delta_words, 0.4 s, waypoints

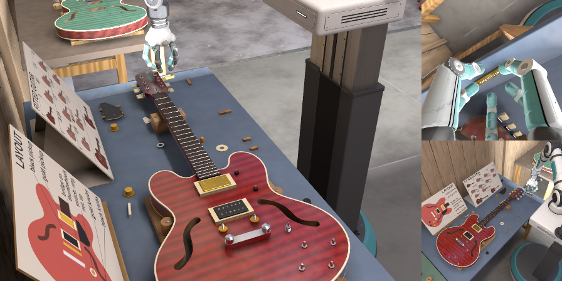R -197 749 1592, -1 100 0, 45 0 -89, 48, tips 0 -32 147, 30 -10 147, 19 26 147, -19 26 147, -30 -10 147. Base. Camera 802, -2 56 83, 100 3 0

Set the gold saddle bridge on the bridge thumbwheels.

R down 37 away 1 cw 1 close 1t500500500i500501499m501501500r500500499l500500499 B500500500
